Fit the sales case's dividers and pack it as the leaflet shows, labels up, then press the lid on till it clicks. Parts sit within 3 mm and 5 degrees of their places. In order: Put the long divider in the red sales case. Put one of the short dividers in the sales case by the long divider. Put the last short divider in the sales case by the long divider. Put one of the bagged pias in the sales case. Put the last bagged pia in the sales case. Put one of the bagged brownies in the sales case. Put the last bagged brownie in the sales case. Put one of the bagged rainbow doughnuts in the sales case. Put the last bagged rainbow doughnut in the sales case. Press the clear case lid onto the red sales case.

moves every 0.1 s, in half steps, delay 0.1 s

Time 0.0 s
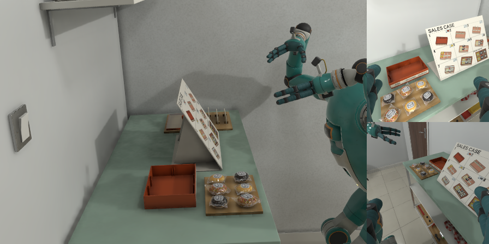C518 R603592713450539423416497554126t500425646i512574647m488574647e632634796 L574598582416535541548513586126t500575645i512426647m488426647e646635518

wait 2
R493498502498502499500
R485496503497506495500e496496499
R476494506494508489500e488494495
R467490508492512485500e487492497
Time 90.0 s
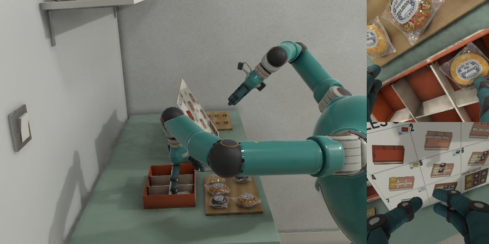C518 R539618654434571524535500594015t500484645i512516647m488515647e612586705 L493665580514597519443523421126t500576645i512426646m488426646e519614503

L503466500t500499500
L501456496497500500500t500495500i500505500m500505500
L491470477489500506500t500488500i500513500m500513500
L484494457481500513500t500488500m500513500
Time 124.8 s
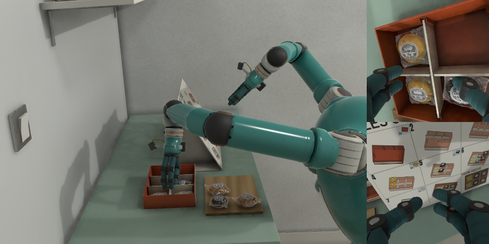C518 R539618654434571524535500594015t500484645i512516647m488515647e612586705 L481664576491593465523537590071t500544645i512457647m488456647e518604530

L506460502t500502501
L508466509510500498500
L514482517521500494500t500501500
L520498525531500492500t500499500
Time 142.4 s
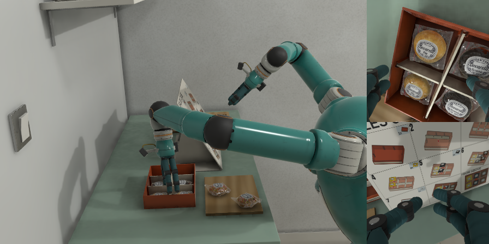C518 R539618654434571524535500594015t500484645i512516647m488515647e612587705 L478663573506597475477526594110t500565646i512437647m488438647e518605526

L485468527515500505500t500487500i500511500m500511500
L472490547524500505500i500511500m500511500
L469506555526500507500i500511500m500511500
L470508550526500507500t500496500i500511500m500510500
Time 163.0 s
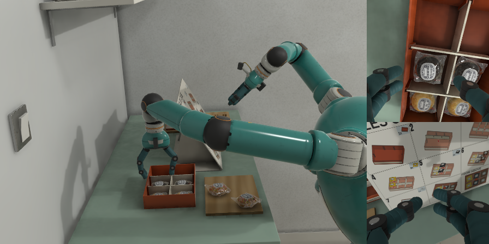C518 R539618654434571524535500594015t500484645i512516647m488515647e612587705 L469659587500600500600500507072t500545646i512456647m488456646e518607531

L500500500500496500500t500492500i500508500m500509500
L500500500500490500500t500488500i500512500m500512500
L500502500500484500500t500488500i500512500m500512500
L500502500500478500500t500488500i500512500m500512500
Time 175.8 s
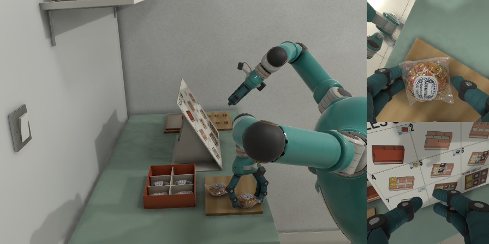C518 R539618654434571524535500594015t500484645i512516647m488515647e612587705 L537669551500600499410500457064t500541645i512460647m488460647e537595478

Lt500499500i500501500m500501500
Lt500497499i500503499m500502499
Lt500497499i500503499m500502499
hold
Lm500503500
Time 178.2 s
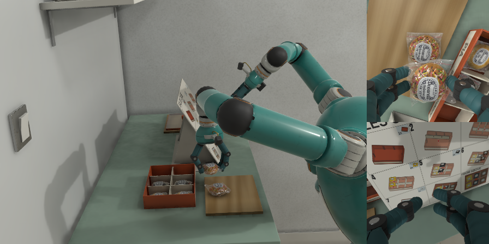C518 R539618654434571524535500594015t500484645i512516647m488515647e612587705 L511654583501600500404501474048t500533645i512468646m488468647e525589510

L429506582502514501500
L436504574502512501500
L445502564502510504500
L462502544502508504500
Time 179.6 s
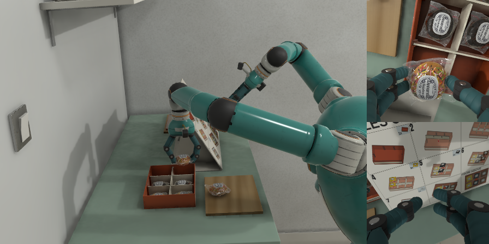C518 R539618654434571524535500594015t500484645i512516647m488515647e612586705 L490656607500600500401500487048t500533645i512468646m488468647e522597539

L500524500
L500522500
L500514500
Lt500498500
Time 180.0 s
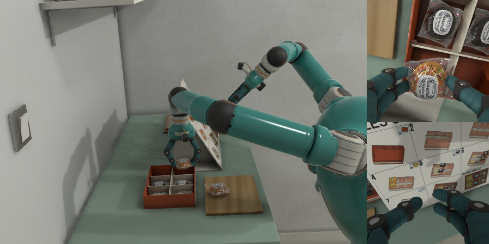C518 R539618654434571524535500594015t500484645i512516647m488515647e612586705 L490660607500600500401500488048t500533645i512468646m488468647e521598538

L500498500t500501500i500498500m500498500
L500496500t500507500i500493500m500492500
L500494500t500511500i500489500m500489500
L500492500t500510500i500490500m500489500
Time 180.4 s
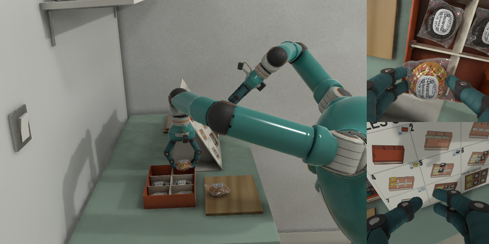C518 R539618654434571524535500594015t500484645i512516647m488515647e612586705 L490661607500600500401500488053t500536645i512465646m488466647e521599538

Lt500507500m500494500
Lt500503500i500497500m500497500
hold
hold
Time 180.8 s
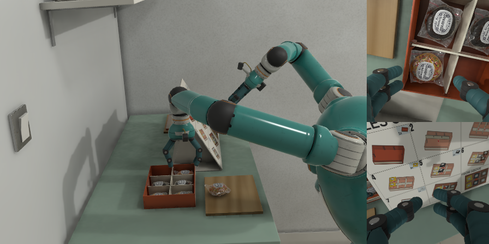C518 R539618654434571524535500594015t500484645i512516647m488515647e612586705 L490660607500600500401500488072t500545645i512456646m488457647e521598538

L506500500498504499500t500504500i500496500m500496500
L513498498498508496500t500512500i500488500m500487500
L524498494498514493500t500516500i500480500m500479500
L532496491499520492500t500525500i500477500m500477500
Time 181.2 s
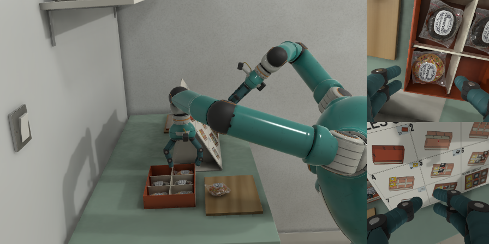C518 R539618654434571524535500594015t500484645i512516647m488515647e612586705 L491659607501600500400501491080t500549645i512452647m488453647e521598538

L540496490499526489500t500518501i500485501m500485501
L546494490498532487500i500488499m500489499
L549494489496534486500t500506499
L552494489497532485500t500502499
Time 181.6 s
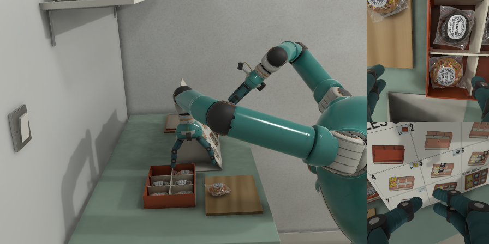C518 R539618654434571524535500594015t500484645i512516647m488515647e612586705 L500659604509600498401509509126t500573646i512430647m488430647e521598536

L549496489497530485500i500498500m500498500e501496496
L543498490498528487500
L533510492498522490500t500501500
L522524496498514493500
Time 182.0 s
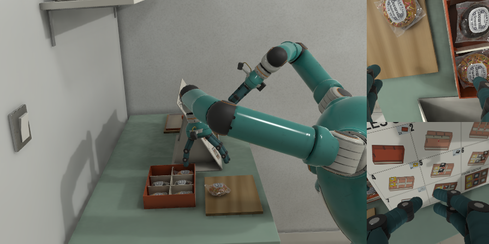C518 R539618654434571524535500594015t500484645i512516647m488515647e612587705 L510657602518598493407519532126t500574645i512426646m488426647e521597534

L510534498
L500534500
L493524499500500500500
L490510496
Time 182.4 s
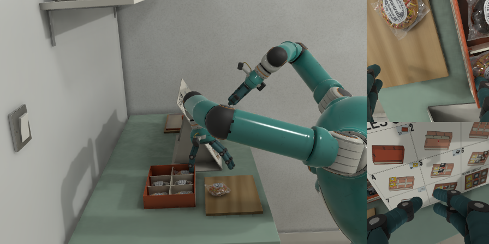C518 R539618654434571524535500594015t500484645i512516647m488515647e612586705 L513663601520598491410522537126t500576645i512426646m488426647e520601534

L493496496
L494482498
L490468499500500500500
L479460503502500504500t500496500i500505500m500504500
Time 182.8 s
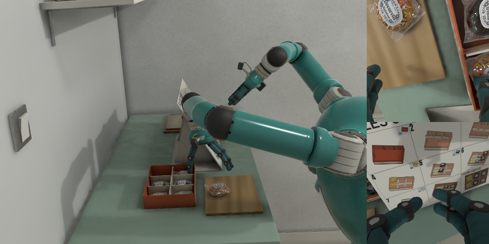C518 R539618654434571524535500594015t500484645i512516647m488515647e612586705 L512663601520598491410522538126t500575646i512426646m488426647e520601534

L453474512505500512500t500488500i500512500m500512500
L427496517509500521500i500512500
L422510517510500522500t500490499i500511499m500510499
L430510516509500521500t500493499i500511499m500510499
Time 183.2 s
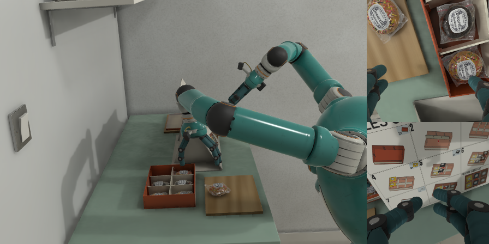C518 R539618654434571524535500594015t500484645i512516647m488515647e612586705 L502658603512599495408513538112t500565646i512436647m488436647e520599536

L448506511505500515500t500494500i500512500m500511500
L468502507504500511500t500494500i500513500m500512500
L485502503t500494500i500506500m500511500
L496500502t500493500i500506500m500505500
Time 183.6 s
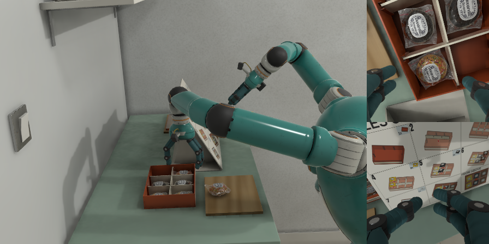C518 R539618654434571524535500594015t500484645i512516647m488515647e612586705 L490659606501600499408501539092t500558646i512449646m488448647e520600538

Lt500492500i500504500m500505500
Lt500491500
Li500508500m500509500
Lt500499500i500501500m500501500
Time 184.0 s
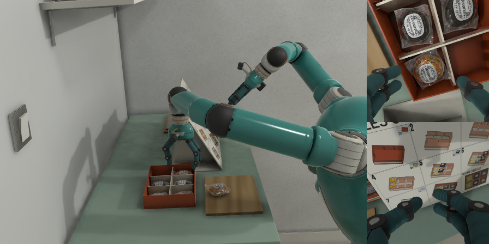C518 R539618654434571524535500594015t500484645i512516647m488515647e612586705 L490659606500600499408500539077t500549646i512455646m488455647e520600538

Li500501500m500501500
L501496498t500499500i500497500m500497500
L503486497
L510480488500494500500t500499500i500501500m500501500
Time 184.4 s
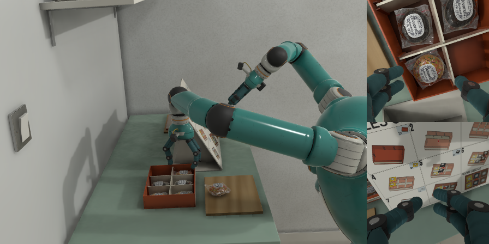C518 R539618654434571524535500594015t500484645i512516647m488515647e612586705 L490659606500600499408500539072t500547646i512458646m488458647e520600538

L527484468500486500500t500496500i500505500m500504500
L544492446501478498500t500498500i500501500m500501500e503474429
L557496428501472498500t500495500i500503500m500503500
L564498420500466497500t500499500i500499500m500499500
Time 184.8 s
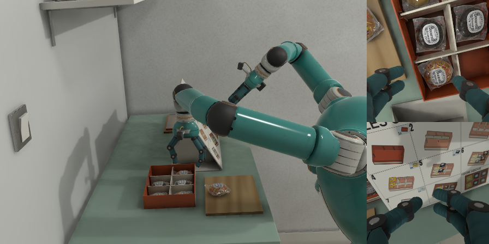C518 R539618654434571524535500594015t500484645i512516647m488515647e612587705 L495656599500600500405500530068t500544646i512459646m488459647e521596529

L566500420500466497500i500499500
L564500423498468499500
L557502431498470499500
L546502444500476497500
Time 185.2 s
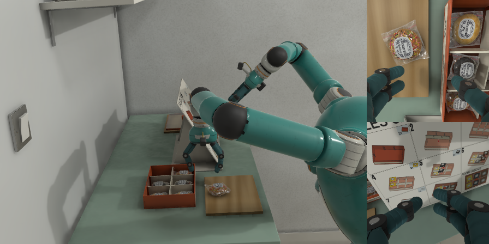C518 R539618654434571524535500594015t500484645i512516647m488515647e612587705 L509655582499600500400499506067t500542645i512459646m488459647e524592509

L530500462500484497500
L518500479498490499500
L508500491
hold
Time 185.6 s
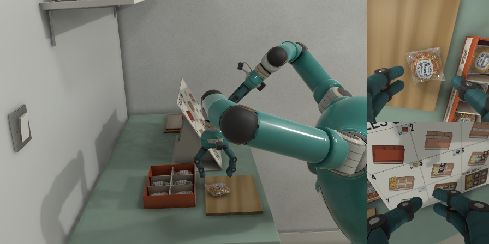C518 R539618654434571524535500594015t500484645i512516647m488515647e612587705 L516656573500600500400500492067t500543645i512459646m488458647e527591499

L500500500
hold
L500504500
L500512500
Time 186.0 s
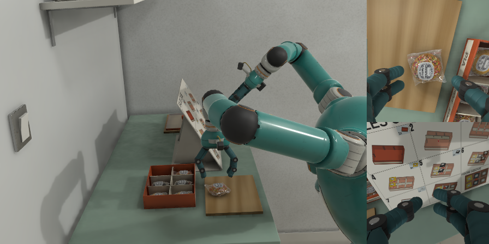C518 R539618654434571524535500594015t500484645i512516647m488515647e612587705 L516656573500600500400500492067t500543645i512459646m488458647e527591499

L503522500501498498500
L503532500501496498500
L501540498500496500500e496508502
L500542500
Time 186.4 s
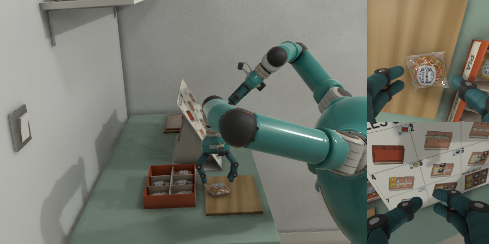C518 R539618654434571524535500594015t500484645i512516647m488515647e612587705 L517661573501600500401501490067t500543645i512459646m488458647e526593499

L500534500
L500526500
L500518500
L500510500
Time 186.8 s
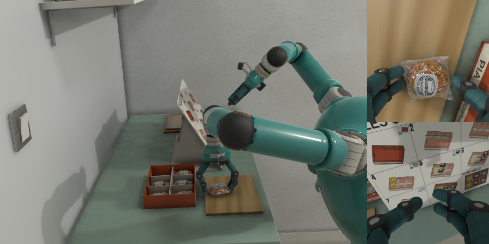C518 R539618654434571524535500594015t500484645i512516647m488515647e612587705 L517668573501600500401500490067t500543645i512459646m488458647e525595500

hold
hold
Lt500493500i500507500m500507500
Lt500488500i500512500m500512500
Lt500488500i500512500m500512500
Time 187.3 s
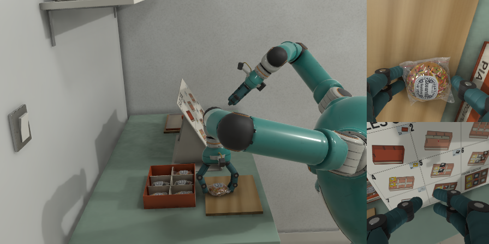C518 R539618654434571524535500594015t500484645i512516647m488515647e612587705 L517669573501600500401500490062t500540646i512461646m488461647e525596500

Lt500498500i500502500m500502500
Lt500497500i500502500m500502500
Lt500497499i500502499m500502499
hold
Li500503500
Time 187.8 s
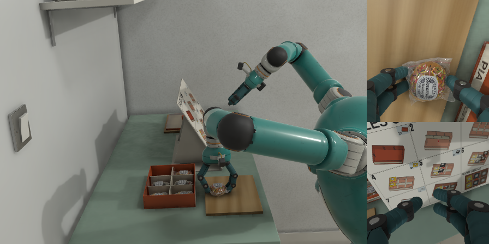C518 R539618654434571524535500594015t500484645i512516647m488515647e612587705 L517669573500600500401500490050t500534646i512467647m488467647e525596500

Lm500502500
hold
hold
L500490500
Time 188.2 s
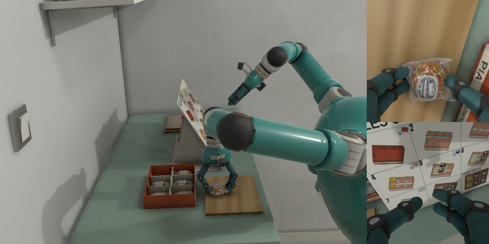C518 R539618654434571524535500594015t500484645i512516647m488515647e612587705 L517669573500600500401500490047t500532645i512468647m488468646e525596500

L500480500
L500470500
L502462501
L500450500
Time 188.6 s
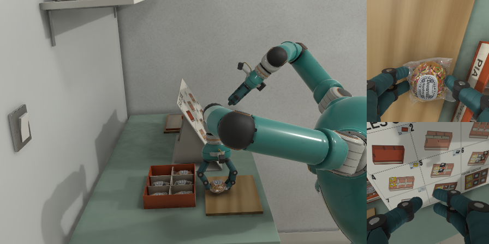C518 R539618654434571524535500594015t500484645i512516647m488515647e612587705 L517665573500600500401500489047t500532645i512468647m488468647e526595499

L501444498
L501454498
L500470500
L500486500
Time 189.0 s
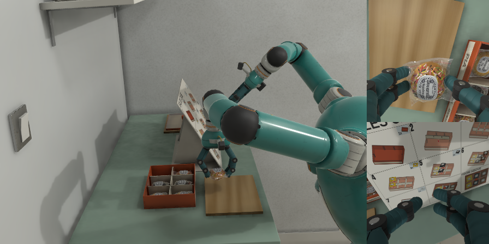C518 R539618654434571524535500594015t500484645i512516647m488515647e612587705 L517654573500600500401500489047t500532645i512468647m488468647e527591499

hold
hold
hold
B501498501
B502494505
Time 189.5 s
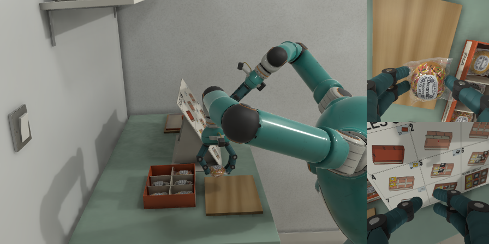C518 R539618654434571524535500594015t500484645i512516647m488515647e612587705 L517653573500600500401500489047t500532645i512468647m488468647e528590499

L500500503 B505487511
B507480516
B510474521
B512470524
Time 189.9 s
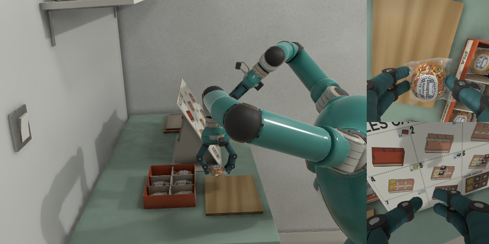C518 R536618656433571523532500595015t500484645i512516647m488515647e608587710 L517653574500600500401500487047t500532645i512468647m488468647e530590501

B513468526
B513467528
B513467528
B512468526
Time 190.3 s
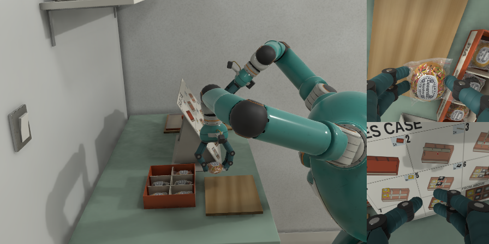C518 R529618663431571517525500597015t500484645i512516647m488515647e596587722 L516653580500600500402500479047t500532645i512468647m488468647e534590508

B511471523
B509476520
B507482515
B504488510
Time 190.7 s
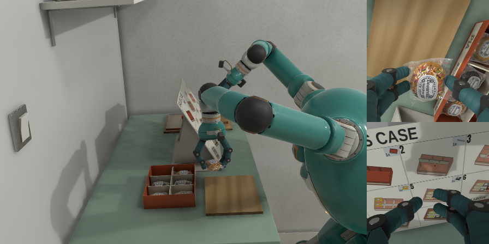C518 R522618669430571512518500598015t500484645i512516647m488515647e585587732 L515653585500600500404500472047t500532645i512468647m488468647e538590514

hold
hold
hold
hold
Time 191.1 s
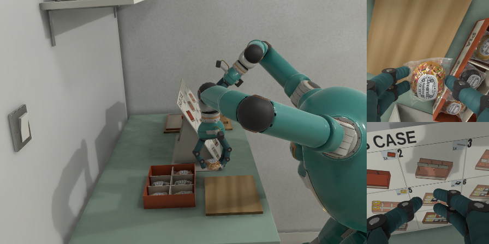C518 R520618670430571511516500599015t500484645i512516647m488515647e582587734 L514653586500600500405500470047t500532645i512468647m488468647e539590516

hold
hold
hold
hold
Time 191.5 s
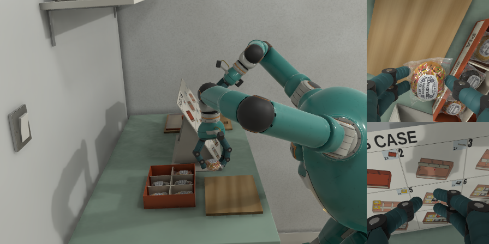C518 R520618670430571511516500599015t500484645i512516647m488515647e582587734 L514653586500600500405500470047t500532645i512468647m488468647e539590515

hold
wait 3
L492500503
L479502509500502500500
L463504518500504500500
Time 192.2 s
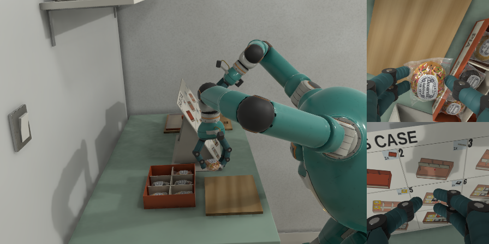C518 R520618670430571511516500599015t500484645i512516647m488515647e582587734 L514653586500600500405500470047t500532645i512468647m488468647e539591516

L449504525500506500500
L433504532500508500500
L419504539500510503500
L414506542500510503500
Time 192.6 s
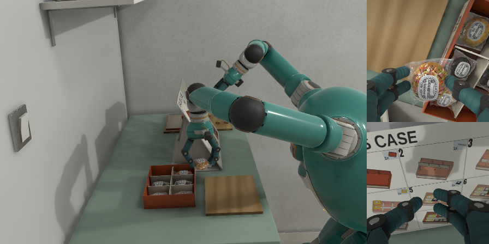C518 R520618670430571511516500599015t500484645i512516647m488515647e582587734 L503653591501600500403501474047t500532645i512468647m488468647e534592523

L414508542500510503500
L415508540499510502500e475512578
L416506539499510502500
L427502535500508503500
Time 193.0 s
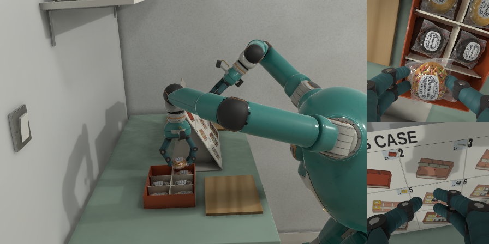C518 R520618670430571511516500599015t500484645i512516647m488515647e582587734 L485655600501600499402501482047t500532645i512468647m488468647e527596539

L438504529502506501500
L456502520500506503500
L473502513
L488500505
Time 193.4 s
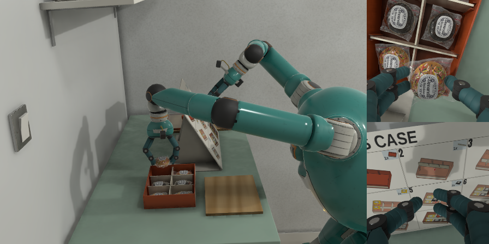C518 R520618670430571511516500599015t500484645i512516647m488515647e582587734 L472656607501600500401501487047t500532645i512468647m488468647e524600554

hold
L498500499
hold
hold
